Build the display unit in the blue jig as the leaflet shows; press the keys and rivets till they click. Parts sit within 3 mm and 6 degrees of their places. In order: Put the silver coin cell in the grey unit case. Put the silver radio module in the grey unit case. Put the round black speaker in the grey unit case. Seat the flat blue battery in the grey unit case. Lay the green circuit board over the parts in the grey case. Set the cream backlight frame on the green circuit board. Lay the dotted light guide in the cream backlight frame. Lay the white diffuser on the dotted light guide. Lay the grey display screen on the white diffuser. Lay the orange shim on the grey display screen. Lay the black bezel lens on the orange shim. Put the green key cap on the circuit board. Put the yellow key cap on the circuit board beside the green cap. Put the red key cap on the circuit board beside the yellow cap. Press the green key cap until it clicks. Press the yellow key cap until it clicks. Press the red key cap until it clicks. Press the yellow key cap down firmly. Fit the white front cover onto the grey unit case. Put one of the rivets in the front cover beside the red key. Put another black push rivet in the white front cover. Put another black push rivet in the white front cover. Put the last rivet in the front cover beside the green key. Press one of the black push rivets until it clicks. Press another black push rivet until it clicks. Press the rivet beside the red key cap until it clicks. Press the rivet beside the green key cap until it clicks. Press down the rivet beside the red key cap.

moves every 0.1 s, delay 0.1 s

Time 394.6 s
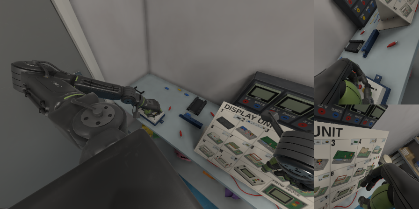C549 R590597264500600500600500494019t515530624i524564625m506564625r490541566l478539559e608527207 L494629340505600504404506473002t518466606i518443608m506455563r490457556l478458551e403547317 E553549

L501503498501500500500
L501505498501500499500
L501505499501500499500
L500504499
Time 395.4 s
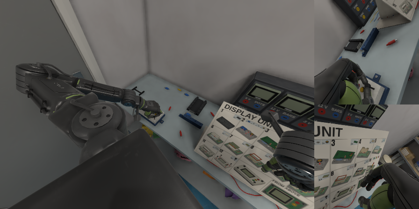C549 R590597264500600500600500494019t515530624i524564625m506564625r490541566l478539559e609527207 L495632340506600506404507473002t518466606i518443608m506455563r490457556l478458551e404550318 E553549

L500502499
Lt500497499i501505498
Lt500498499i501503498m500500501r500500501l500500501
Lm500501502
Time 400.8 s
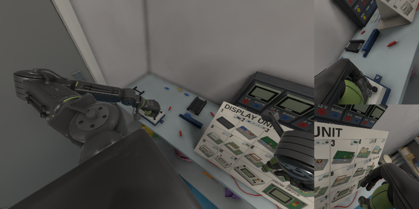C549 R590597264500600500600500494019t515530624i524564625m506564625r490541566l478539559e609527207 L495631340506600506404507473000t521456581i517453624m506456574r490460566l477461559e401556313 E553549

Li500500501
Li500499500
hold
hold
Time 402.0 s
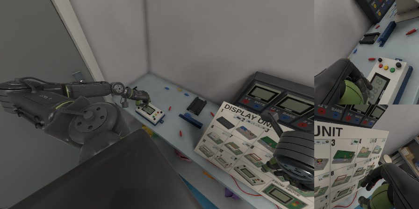C549 R590597264500600500600500494019t515530624i524564625m506564625r490541566l478539559e609527207 L479627360517598507407518468000t521456581i518453624m506456574r490460566l477461559e396557304 E553549

L479495526501498495500
L486496517501499497500i500498501
L492497508
L498498502500499500500
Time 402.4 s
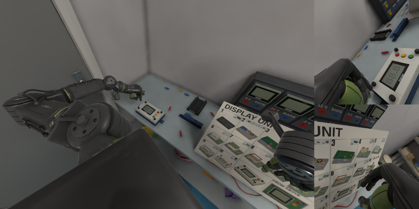C549 R590597264500600500600500494019t515530624i524564625m506564625r490541566l478539559e609527206 L470625371524597509409526466000t521456581i518454624m506456574r490460566l477461559e397566301 E553549

hold
hold
hold
L500499499e500492504
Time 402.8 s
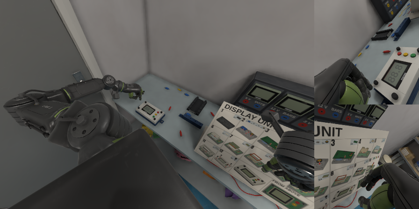C549 R590597264500600500600500494019t515530624i524564625m506564625r490541566l478539559e609527207 L470625372524597509410526465000t521456581i518452624m506456574r490460566l477461559e397566301 E553549

Le500485507
Le500482507
Le501482508
Le501487506
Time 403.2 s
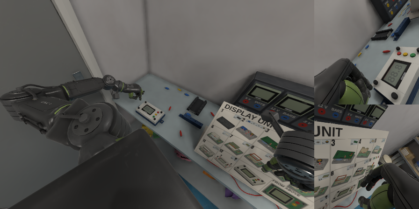C549 R590597264500600500600500494019t515530624i524564625m506564625r490541566l478539559e609527207 L470625372524597509410526465000t521456581i518452624m506456574r490460566l477461559e397560303 E553549

hold
hold
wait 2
L499499499501501500500
hold
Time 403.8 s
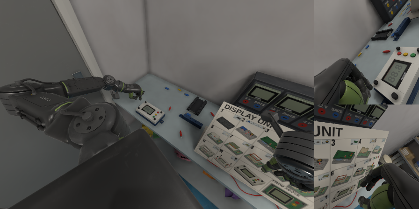C549 R590597264500600500600500494019t515530624i524564625m506564625r490541566l478539559e609527207 L470626372524597509410526466000t521456581i518452624m506456574r490460566l477461559e397557304 E553549

hold
hold
L499501490
L497504481
L495506475
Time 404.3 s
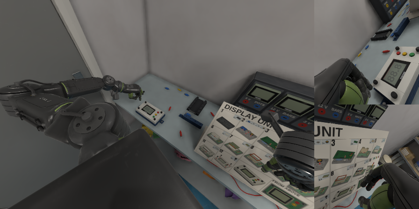C549 R590597264500600500600500494019t515530624i524564625m506564625r490541566l478539559e609527206 L469626370524597509409526466000t521456581i518452624m506456574r490460566l477461559e396557301 E553549

L494507474
L496510481499500500500
L499511492
L500508498
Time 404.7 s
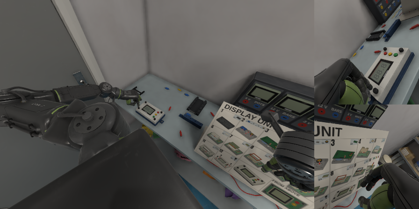C549 R590597264500600500600500494019t515530624i524564625m506564625r490541566l478539559e609527207 L467631361524597509409526466000t521456581i518452624m506456574r490460566l477461559e394559296 E553549

L500505500
L498505499
L498506499i499499500
hold
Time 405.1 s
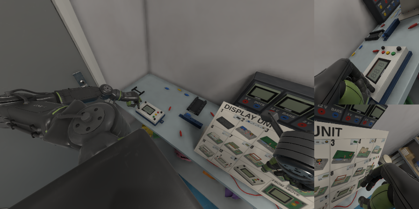C549 R590597265500600500600500494019t515530624i524564625m506564625r490541566l478539559e609527207 L467632361525596509410527466000t521456581i518452625m506456574r490460566l477461559e394560296 E553549

L499506500
L499506500i499498501
hold
hold
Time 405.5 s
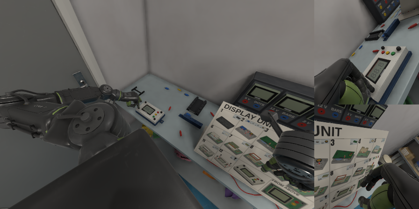C549 R590597265500600500600500494019t515530624i524564625m506564625r490541566l478539559e608527208 L467632362525596509410527466000t521456581i517453624m506456574r490460566l477461559e394560296 E553549

L497509500
L496511500
L496513500
L496515501
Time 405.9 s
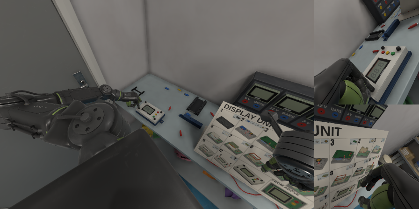C548 R590597265500600500600500494019t515530624i524564625m506564625r490541566l478539559e608527208 L466632362526596509410527466000t521456581i517451625m506456574r490460566l477461559e394562296 E553549

L497515501
Li499498500
L496515501
hold
hold
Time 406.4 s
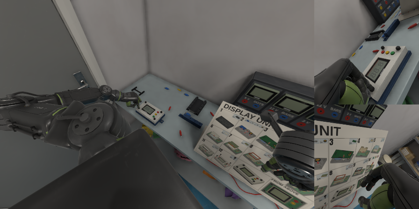C548 R590597265500600500600500494019t515530624i524564625m506564625r490541566l478539559e608527208 L466633362526596510410528467000t521456581i517451625m506456574r490460566l477461559e394562296 E553549

L497515502
hold
L497515501
Li499497501
L497515500
L496515500
L497514501
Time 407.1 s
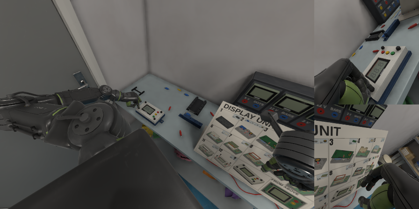C548 R590597265500600500600500494019t515530624i524564625m506564625r490541566l478539559e608527208 L466632362526596510410528466000t521456581i517451625m506456574r490460566l477461559e394562296 E553549

L499510502
L500506502i500500499e501495506
L501502501i500501499e500491505
L502497501
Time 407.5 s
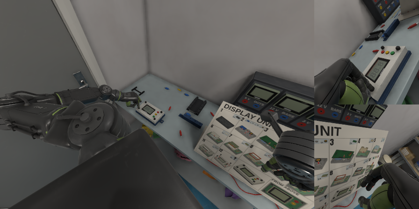C549 R590597265500600500600500494019t515530624i524564625m506564625r490541566l478539559e608527208 L466632361525596509410527466000t521456581i517451625m506456574r490460566l477461559e394560296 E553549

L504491503i500499500
L507487506
L513490513i500498501
L519497521
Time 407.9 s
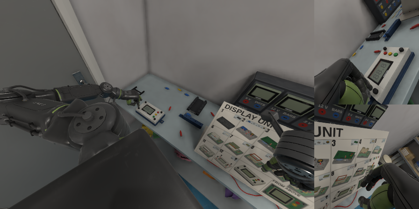C549 R590597264500600500600500494019t515530624i524564625m506564625r490541566l478539559e609527207 L469629363524597509409526466000t521456581i518454624m506456574r490460566l477461559e395557300 E553549

L522500525
L520501523
L513505514
L505508505
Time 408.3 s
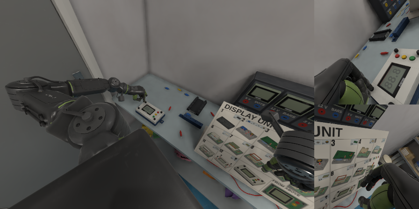C549 R590597264500600500600500494019t515530624i524564625m506564625r490541566l478539559e609527206 L477629373524597508409526466000t521456581i517452625m506456574r490460566l477461559e400558311 E553549

L500507500
L499504498
L498505498
L497506498i500501500
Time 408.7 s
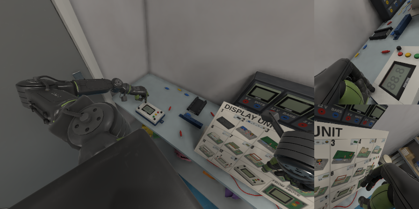C549 R590597264500600500600500494019t515530624i524564625m506564625r490541566l478539559e609527207 L478632375525597509410526466000t521456581i517451625m506456574r490460566l477461559e401559312 E553549

hold
Li500502499
Li500503499
hold
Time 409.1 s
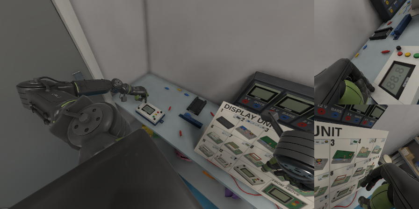C549 R590597265500600500600500494019t515530624i524564625m506564625r490541566l478539559e608527207 L477632375525596509410527466000t521456581i517450625m506456574r490460566l477461559e401560312 E553549

Li500501500
L498506498i500503499
L497509498i500504499
L496511498
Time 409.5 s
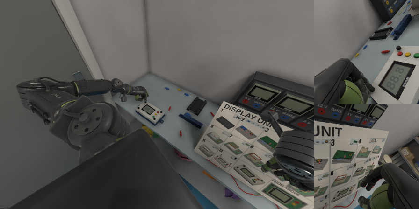C549 R590597265500600500600500494019t515530624i524564625m506564625r490541566l478539559e608527207 L478632375525596509410527466000t521456581i517451625m506456574r490460566l477461559e401560312 E553549

L494513497
L494514497
Li501505498
L495513498
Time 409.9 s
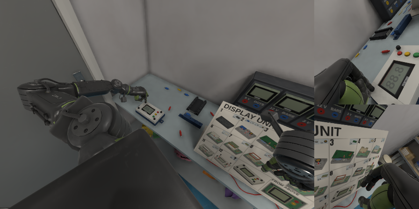C549 R590597265500600500600500494019t515530624i524564625m506564625r490541566l478539559e608527208 L477633375526596510410528466000t521456581i517449625m506456574r490460566l477461559e400561312 E553549

hold
L494513498i501507498
L495513498i501508498
L496513499
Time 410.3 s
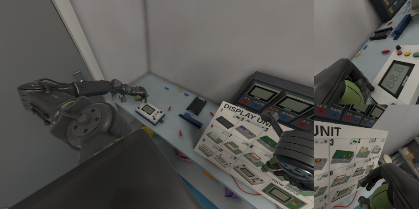C549 R590597265500600500600500494019t515530624i524564625m506564625r490541566l478539559e608527208 L477633375526596510410528466000t521456581i517449625m506456574r490460566l477461559e400561312 E553549

Li501508497
L495513498
L494513496
Li501506498
hold
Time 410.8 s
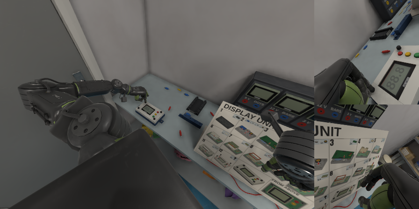C549 R590597265500600500600500494019t515530624i524564625m506564625r490541566l478539559e608527208 L477633375526596510410528466000t521456581i517452624m506456574r490460566l477461559e400561312 E553549

L494511497
L496507497i501506498
L498503498
L500499498
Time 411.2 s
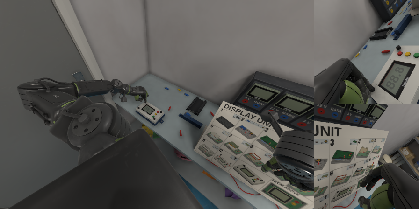C549 R590597265500600500600500494019t515530624i524564625m506564625r490541566l478539559e608527207 L477632375525596509410527466000t521456581i517451625m506456574r490460566l477461559e400560312 E553549

L501494497i501507497
L504489494
L511487489i500501500
L520492482i499495502
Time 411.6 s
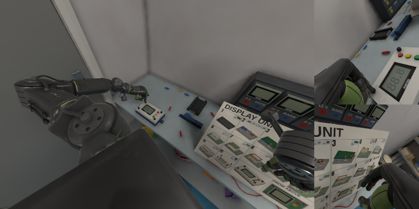C549 R590597264500600500600500494019t515530624i524564625m506564625r490541566l478539559e609527206 L478630373524597509410526466000t521456581i518458622m506456574r490460566l477461559e400558311 E553549

L527497477i499495502
L529499476i499496501
L525500478
L520499483i500499500
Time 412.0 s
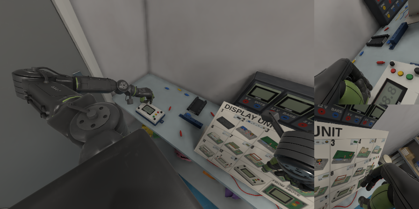C549 R590597264500600500600500494019t515530624i524564625m506564625r490541566l478539559e609527207 L489629365524597509409526466000t521456581i517453624m506456574r490460566l477461559e402551316 E553549

L516498486
L514498487
L514499487
L516499486e521481520
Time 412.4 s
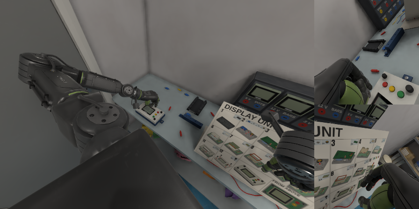C549 R590597264500600500600500494019t515530624i524564625m506564625r490541566l478539559e609527207 L497628358524597509409526466000t521456581i517452624m506456574r490460566l477461559e410540325 E553549

L517500485e518488517
L515502486
L510506490
L504508494
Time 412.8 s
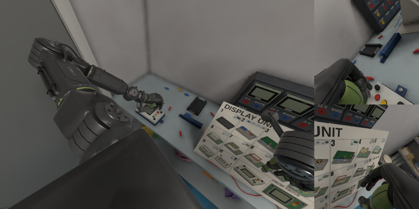C549 R590597264500600500600500494019t515530624i524564625m506564625r490541566l478539559e608527207 L504630353524597508409526466000t521456581i517452624m506456574r490460566l477461559e417537331 E553549

L500507497
L498505498
L497505498
L497507499i499495502
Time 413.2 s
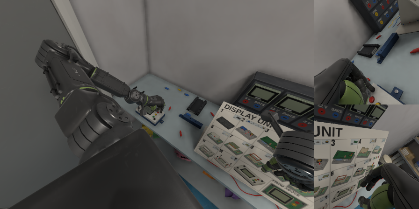C549 R590597264500600500600500494019t515530624i524564625m506564625r490541566l478539559e608527207 L505632352525596509410526466000t521456581i517452624m506456574r490460566l477461559e417539332 E553549

Li500501500
Li499497501
Li500501500
Li500499500
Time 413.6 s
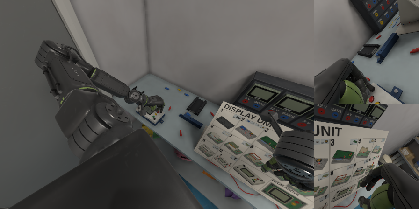C549 R590597265500600500600500494019t515530624i524564625m506564625r490541566l478539559e608527208 L504632352525596509410527466000t521456581i517451625m506456574r490460566l477461559e417539333 E553549

hold
L498508499i500501500
L497510499i499498501
L497513500
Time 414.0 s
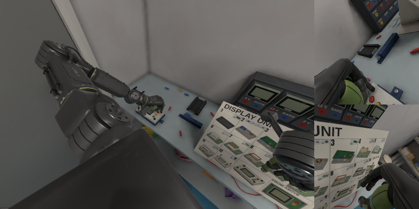C549 R590597265500600500600500494019t515530624i524564625m506564625r490541566l478539559e608527208 L504632353526596509410527466000t521456581i517452624m506456574r490460566l477461559e417540333 E553549

L496515500i500502499
L496515500i500501499
hold
Li500502499
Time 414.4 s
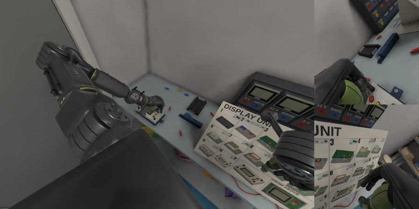C548 R590597265500600500600500494019t515530624i524564625m506564625r490541566l478539559e608527208 L505632353526596510410528466000t521456581i517452624m506456574r490460566l477461559e417540333 E553549

Li500501500
Li500501500
Li500503499
Li501504498
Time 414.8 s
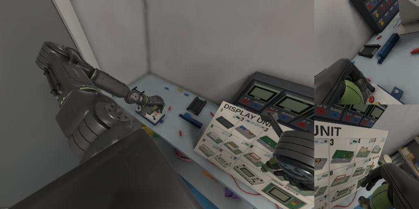C548 R590597265500600500600500494019t515530624i524564625m506564625r490541566l478539559e608527208 L505632353526596510410528466000t521456581i517453624m506456574r490460566l477461559e417540333 E553549

L496516500i501505498
hold
L495516498499500503500
Li501505498
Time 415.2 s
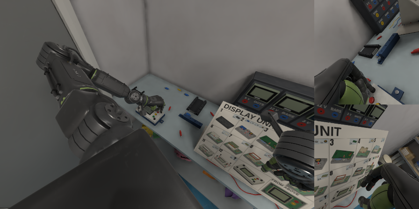C548 R590597265500600500600500494019t515530624i524564625m506564625r490541566l478539559e608527208 L505632353526596510410528466000t521456581i518454624m506456574r490460566l477461559e417540333 E553549

Li501507497
L495514499
L496509499i501508497
L497505499
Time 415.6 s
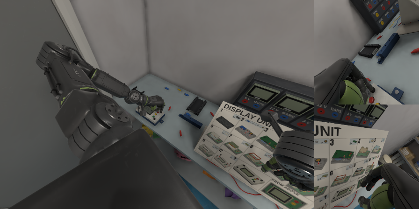C549 R590597265500600500600500494019t515530624i524564625m506564625r490541566l478539559e608527208 L505632353526596510410528466000t521456581i517454624m506456574r490460566l477461559e417540333 E553549

L498501498
L498495497i501506497
L497489494i501505497
L492487489i500501500
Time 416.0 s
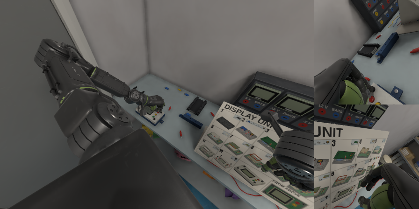C549 R590597264500600500600500494019t515530624i524564625m506564625r490541566l478539559e608527207 L504631351524597509410526466000t521457581i518458622m506456574r490460566l477461559e417538332 E553549

L485493480i500497501
L480498474i499497501
L479500474
L483502479
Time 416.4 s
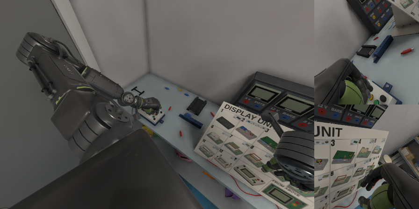C549 R590597264500600500600500494019t515530624i524564625m506564625r490541566l478539559e608527207 L497629343524597509410526466000t521457581i518457623m506456574r490460566l477461559e414533327 E553549

L491507488
L497509495
L499507498
L499504499
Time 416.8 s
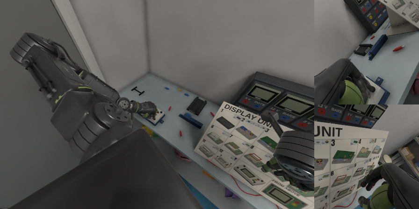C549 R590597264500600500600500494019t515530624i524564625m506564625r490541566l478539559e608527207 L494632339524597509410526466000t521457581i518456623m506456574r490460566l477461559e412533326 E553549

L499504499i500498501
L499505499i500497501
hold
L499506500i499496501
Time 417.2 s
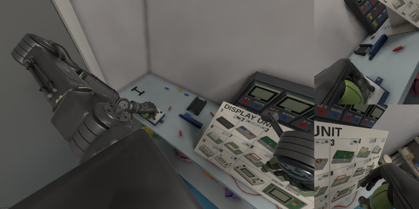C549 R590597265500600500600500494019t515530624i524564625m506564625r490541566l478539559e609527207 L493632339525596510410527466000t521457581i518456623m506456574r490460566l477461559e412533326 E553549

Le498506500
Li499495502
Li499496501
Li499494502
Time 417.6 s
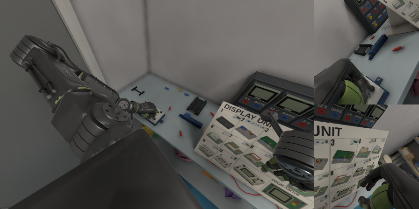C549 R590597265500600500600500494019t515530624i524564625m506564625r490541566l478539559e609527208 L494632339525596509410527466000t521457581i518455624m506456574r490460566l477461559e411534326 E553549

Li499494502
L499507501
L499510501i499493502
L499512502i498492502
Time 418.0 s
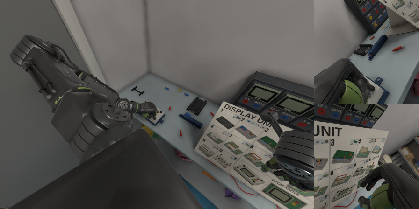C549 R590597265500600500600500494019t515530624i524564625m506564625r490541566l478539559e609527208 L494632339525596510410527466000t521456581i518455624m506456574r490460566l477461559e411534326 E553549

L498514502
L498514502
Li498490503
Li498493502
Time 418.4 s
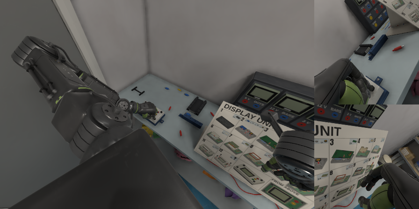C548 R590597265500600500600500494019t515530624i524564625m506564625r490541566l478539559e609527208 L494633340526596510410528466000t521457581i518455624m506456574r490460566l477461559e412535327 E553549

L498514502
Li498491503
L498514503
L499514503i498490503
hold
L499515502i498489503
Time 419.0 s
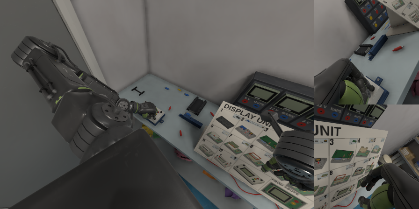C548 R590597265500600500600500494019t515530624i524564625m506564625r490541566l478539559e609527208 L494632340526596510410528466000t521456581i518455624m506456574r490460566l477461559e412535327 E553549

L499515501i498488503
hold
L499514502
L499511502i498488503
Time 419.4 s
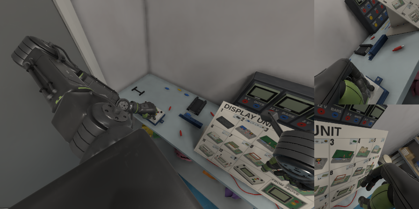C548 R590597265500600500600500494019t515530624i524564625m506564625r490541566l478539559e609527208 L494633340526596510410527466000t521456581i517454624m506456574r490460566l477461559e412535327 E553549

L501507502i498489503
L502502501i498489503
L502498500i498487503
L502490501i498489502
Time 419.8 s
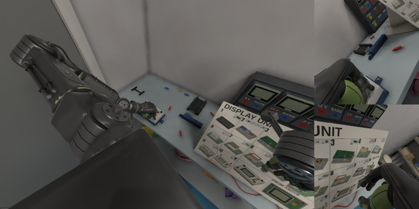C549 R590597265500600500600500494019t515530624i524564625m506564625r490541566l478539559e609527207 L493632339524597509410526466000t521456581i516447626m506456574r490460566l477461559e412534325 E553549

L500481501
L495482504i501504499
L491490510i501506498
L489497514500500499500e486506485
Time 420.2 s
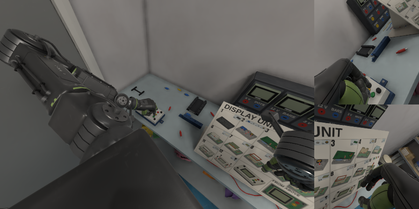C549 R590597264500600500600500494019t515530624i524564625m506564625r490541566l478539559e608527207 L492626341524597509409526466000t521456581i517448626m506456574r490460566l477461559e409530321 E553549

L489498515e489509487
L487499519e497496496
L484499521i500498501e510485507
L484499521500500501500e516480513
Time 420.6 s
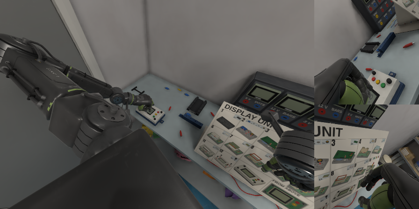C549 R590597264500600500600500494019t515530624i524564625m506564625r490541566l478539559e609527207 L487626349525596510410526466000t521456581i518454624m506456574r490460566l477461559e406531317 E553549

L482498525e518482514
L479498529
L477499530
L477498530
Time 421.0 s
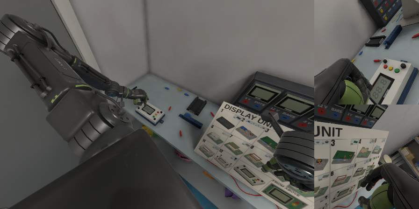C549 R590597264500600500600500494019t515530624i524564625m506564625r490541566l478539559e608527207 L476626363524597509409526466000t521456581i518452625m506456574r490460566l477461559e415522324 E553549

L480498526
L484498520
L491498511
hold
